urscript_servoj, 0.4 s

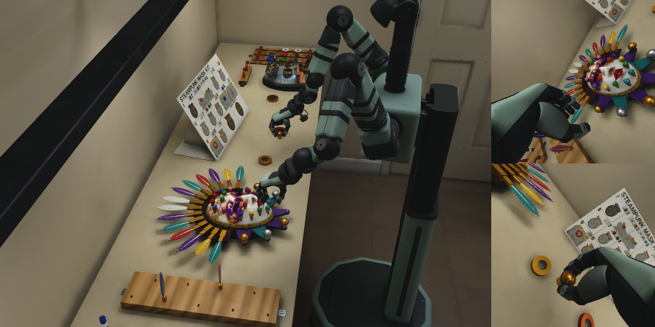R joints 143 -3 27 130 23 22 15, 451 -90 120, 1 0 -100, 100 9 1, 19, tips 13 23 104, 20 54 106, 6 54 105, -8 35 48. L joints 158 10 -70 123 -57 -17 -49, 354 438 240, 0 1 -100, -98 18 0, 27, tips 13 -20 104, 18 -58 105, 3 -59 105, -10 -59 102. Torso joints 773. Base. Camera 87 1611 1249, 23 -77 -59, -96 -27 -1
servoj([2.5023, -0.0543, 0.4625, 2.2637, 0.4055, 0.3755, 0.2660]) # right
rq_move(196) # right
set_thumb([0.013, 0.023, 0.104]) # right
set_index([0.020, 0.054, 0.106]) # right
set_middle([0.006, 0.054, 0.105]) # right
set_ring([-0.008, 0.035, 0.048]) # right
servoj([2.7644, 0.1705, -1.2210, 2.1465, -0.9908, -0.3013, -0.8548]) # left
rq_move(171) # left
set_thumb([0.013, -0.020, 0.104]) # left
set_index([0.018, -0.058, 0.105]) # left
set_middle([0.003, -0.059, 0.105]) # left
set_ring([-0.010, -0.059, 0.102]) # left
set_torso([0.773])
set_base([0.000, 0.000, 0.0000])

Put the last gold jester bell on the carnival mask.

servoj([2.5041, -0.0550, 0.4636, 2.2661, 0.4065, 0.3764, 0.2679]) # right
rq_move(243) # right
set_thumb([0.013, 0.031, 0.102]) # right
set_index([0.019, 0.049, 0.104]) # right
set_middle([0.005, 0.051, 0.104]) # right
servoj([2.7663, 0.1713, -1.2229, 2.1478, -0.9916, -0.3025, -0.8563]) # left
rq_move(172) # left
set_thumb([0.013, -0.019, 0.104]) # left
set_index([0.018, -0.059, 0.105]) # left
set_ring([-0.010, -0.059, 0.103]) # left
set_base([-0.008, 0.001, 0.1605])
